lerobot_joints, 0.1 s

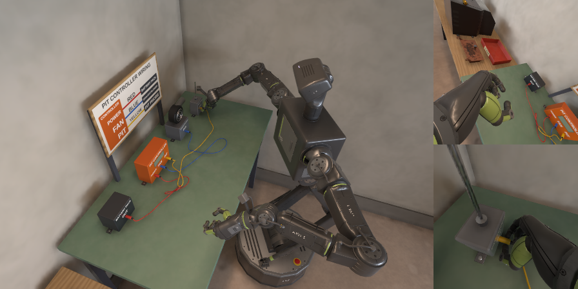R joints 48 85 -75 89 46 -66 155, 389 -654 846, 48 -10 -87, -50 -85 -18, 7, tips 15 31 106, 18 61 108, 7 45 63, -10 43 56, -22 42 50. L joints 45 89 -45 129 57 -40 123, 477 279 1081, 45 -75 -48, -74 -62 25, 12, tips 17 -28 106, 17 -66 108, 6 -44 74, -10 -40 66, -22 -39 59. Torso joints 433. Base. Camera 544 794 1963, -12 -70 -70, -99 16 1
{"right_j1.pos": 47.6, "right_j2.pos": 85.5, "right_j3.pos": -75.2, "right_j4.pos": 89.0, "right_j5.pos": 46.2, "right_j6.pos": -65.9, "right_j7.pos": 154.6, "right_grip.pos": 7, "right_thumb_x.pos": 15.4, "right_thumb_y.pos": 31.2, "right_thumb_z.pos": 106.3, "right_index_x.pos": 17.9, "right_index_y.pos": 60.7, "right_index_z.pos": 108.4, "right_middle_x.pos": 6.7, "right_middle_y.pos": 45.1, "right_middle_z.pos": 63.1, "right_ring_x.pos": -9.9, "right_ring_y.pos": 43.2, "right_ring_z.pos": 55.9, "right_little_x.pos": -22.3, "right_little_y.pos": 42.1, "right_little_z.pos": 50.4, "left_j1.pos": 45.3, "left_j2.pos": 89.2, "left_j3.pos": -45.4, "left_j4.pos": 129.0, "left_j5.pos": 57.1, "left_j6.pos": -39.9, "left_j7.pos": 123.5, "left_grip.pos": 13, "left_thumb_x.pos": 17.2, "left_thumb_y.pos": -27.6, "left_thumb_z.pos": 106.2, "left_index_x.pos": 17.2, "left_index_y.pos": -66.5, "left_index_z.pos": 108.0, "left_middle_x.pos": 6.1, "left_middle_y.pos": -43.5, "left_middle_z.pos": 74.2, "left_ring_x.pos": -9.7, "left_ring_y.pos": -40.3, "left_ring_z.pos": 65.9, "left_little_x.pos": -21.5, "left_little_y.pos": -38.6, "left_little_z.pos": 59.0, "t1.pos": 433.0, "forward.pos": 0.0, "left.pos": 0.0, "turn_left.pos": 0.0}

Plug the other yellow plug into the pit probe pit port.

{"right_j1.pos": 46.3, "right_j2.pos": 87.5, "right_j3.pos": -75.8, "right_j4.pos": 92.9, "right_j5.pos": 44.2, "right_j6.pos": -64.9, "right_j7.pos": 158.4, "right_grip.pos": 7, "right_thumb_x.pos": 15.4, "right_thumb_y.pos": 32.2, "right_thumb_z.pos": 105.4, "right_index_x.pos": 17.3, "right_index_y.pos": 61.1, "right_index_z.pos": 108.2, "right_middle_x.pos": 6.7, "right_middle_y.pos": 45.1, "right_middle_z.pos": 63.2, "right_ring_x.pos": -10.0, "right_ring_y.pos": 43.3, "right_ring_z.pos": 55.8, "right_little_x.pos": -22.1, "right_little_y.pos": 42.1, "right_little_z.pos": 50.3, "left_j1.pos": 45.3, "left_j2.pos": 89.2, "left_j3.pos": -45.4, "left_j4.pos": 129.0, "left_j5.pos": 57.2, "left_j6.pos": -39.9, "left_j7.pos": 123.5, "left_grip.pos": 13, "left_thumb_x.pos": 17.2, "left_thumb_y.pos": -27.5, "left_thumb_z.pos": 106.9, "left_index_x.pos": 16.9, "left_index_y.pos": -66.4, "left_index_z.pos": 107.9, "left_middle_x.pos": 6.1, "left_middle_y.pos": -43.4, "left_middle_z.pos": 73.8, "left_ring_x.pos": -9.7, "left_ring_y.pos": -40.3, "left_ring_z.pos": 66.1, "left_little_x.pos": -21.3, "left_little_y.pos": -38.6, "left_little_z.pos": 59.0, "t1.pos": 433.0, "forward.pos": 0.0, "left.pos": 0.0, "turn_left.pos": 0.0}
